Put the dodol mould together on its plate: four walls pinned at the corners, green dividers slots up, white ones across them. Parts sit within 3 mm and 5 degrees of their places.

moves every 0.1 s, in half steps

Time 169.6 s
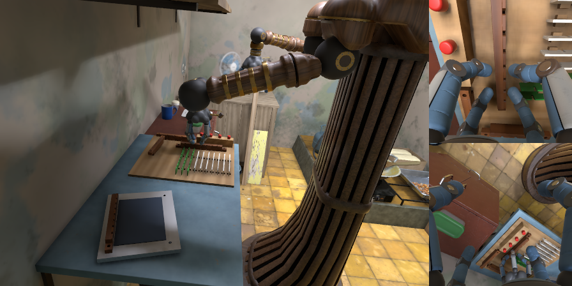C525 R559590637500600500478500402157t500411679i589500679m500588679r412500679e649534686 L489648571500600500566500425045t500532679i532500679m500467679r468500679e489560468

hold
hold
L512502497500498500500
L523508497500494500500
L520516498
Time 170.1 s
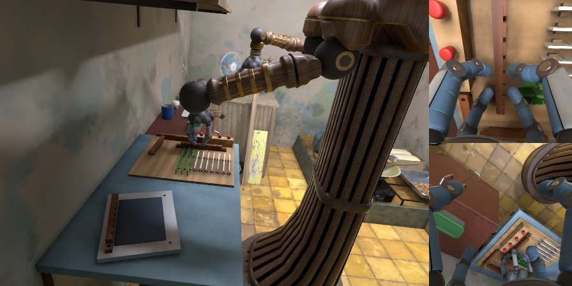C525 R559590637500600500478500402157t500411679i589500679m500588679r412500679e649534686 L492649571500600500568500427045t500532679i532500679m500467679r468500679e489562468

L513520499502498501500
L507522499
L503520497t500497500i497500500m500504500r504500500
L502512496t500495500i494500500m500506500r506500500
Lt500494500r506500500
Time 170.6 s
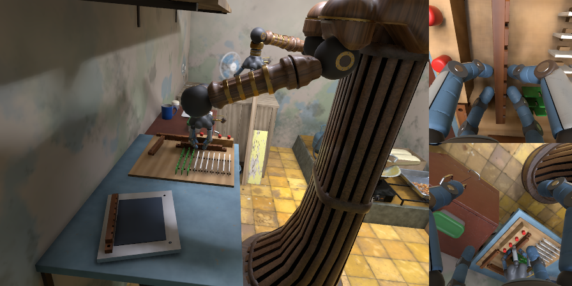C525 R559590637500600500478500402157t500411679i589500679m500588679r412500679e649534686 L493654571500600500569500427040t500529679i530500679m500470679r471500679e491565468

Lt500494500i494500500m500506500r506500500
Lt500494500i494500500m500506500r506500500
Lt500500499i499500499m500501499r504500499
Lt500497498i495501497m500506497r506499497
Lt500494496i490501494m500510494r510499494
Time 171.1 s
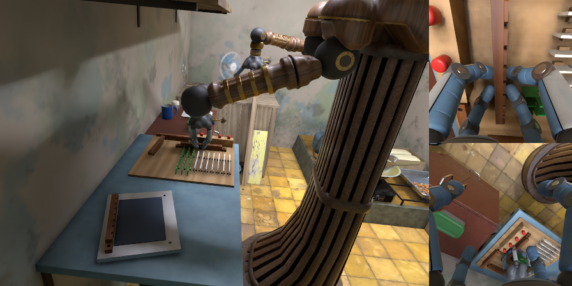C525 R559590637500600500478500402157t500411679i589500679m500588679r412500679e649534686 L493654571500600500569500427031t500525679i526499679m501474679r476501679e491565468

L503494499t500493497m499510495r509499495
L503480499i491502496e493486506
L502462494m497507497r507497497e490478502
L499450478500504500500e489474485
L493450456500512500500i492503497e489472460
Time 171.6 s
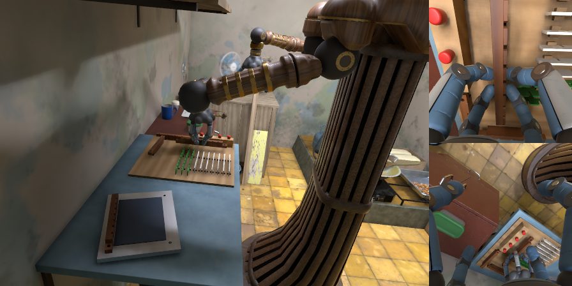C525 R559590637500600500478500402157t500411679i589500679m500588679r412500679e649534686 L493646568499600500567501426029t500524678i524498678m501476678r477502678e489561466

L488466421500522500500e491476429
L485484392500528500500e497480401
L483494377499532497500e504478389
L484496376499534497500i492504496r507496496e510476389
L481498377498534499500e516474392
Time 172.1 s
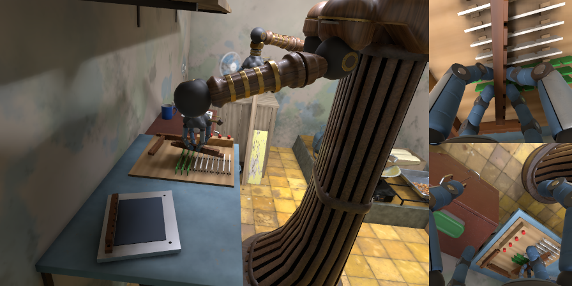C525 R559590636500600500478500402157t500411679i589500679m500588679r412500679e649534686 L488643538500600501543501410029t500524678i524498678m501475678r477501678e489554438

L483500377498532499500e521472394
L482498379498532499500i492505497m496508497r507496497e527468396
L483498377498534499500e532464399
L481500377500534500500e540466402
L481500377500532500500e545466406
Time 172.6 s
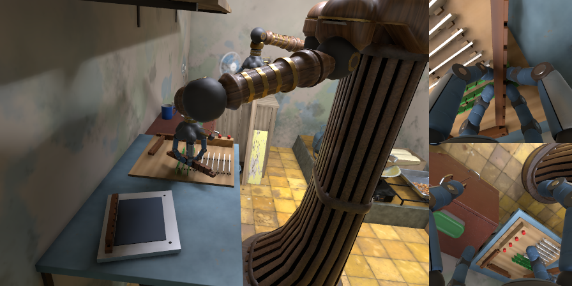C525 R559590637500600500478500402157t500411679i589500679m500588679r412500679e649534686 L483643509500600501515501401029t500524678i524499679m501476679r477501678e498545408

L483498377498532499500e547460411
L483498377498532499500i492506495m495507496r507495496e550460419
L482498379498532499500e553460422
L483498377498534499500e555458428
L482498379500534500500e557458433
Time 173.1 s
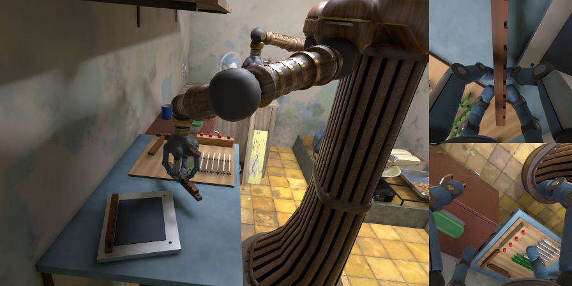C525 R559590636500600500478500402157t500411679i589500679m500588679r412500679e649534686 L477643472500600500481500402029t500524678i524499678m501476678r477501678e513534384

L482498379500532500500e559460438
L482500379498532499500e555464447
L484502380498532499500e555466452
L485510392499530502500e549478462
L487518409499526502500e538492473
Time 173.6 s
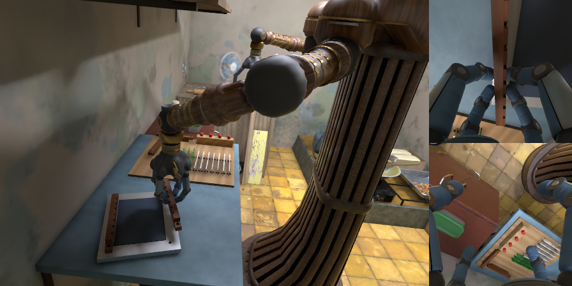C525 R559590636500600500478500402157t500411679i589500679m500588679r412500679e649534686 L472645440500600500453500412029t500524678i524499678m501476678r477501678e529525369

L494528443498516499500e519506486
L496528474498506499500e503512497
L501518494
hold
L502496501499500502500
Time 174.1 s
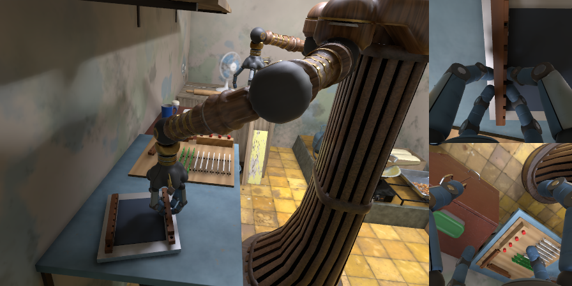C525 R558590636500600500478500402157t500411679i589500679m500588679r412500679e649534686 L471650435501600500449500414029t500524678i524499678m501476678r477501678e531527368

L502496501
L502498501
L500504504497502501500
L499510506
L500510504497502501500t501494497i493506497m494507497r507494497
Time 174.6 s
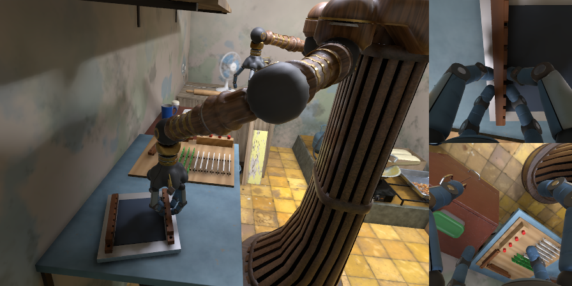C525 R559590636500600500478500402157t500411679i589500679m500588679r412500679e649534686 L471651436500600499448499415029t500524678i524499678m501476678r477501678e530528369

L502508501
L503506499
L503504499
hold
L502502501
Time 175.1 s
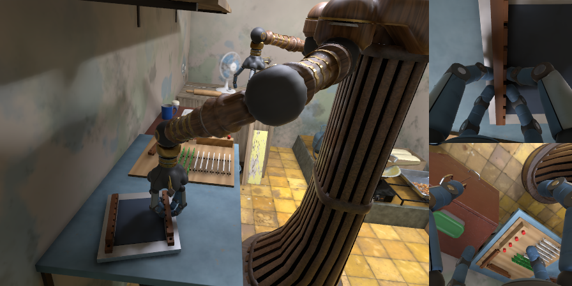C525 R559590636500600500478500402157t500411679i589500679m500588679r412500679e649534686 L471653436500600498447498415029t500524678i524499678m500476678r477501678e530529369

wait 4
Lt501496498i494504498m496506498r505496498
Lt500499499i498502499m499502499r502499499
Lt500501500i501500500m500499500r499500500
Lt500501500m500498500r499500500
Lt500502500i502500500m499498500r498499500
Lt500502500i503501500m499497500r497499500
Lt500505500i506501500m499494500r493499500
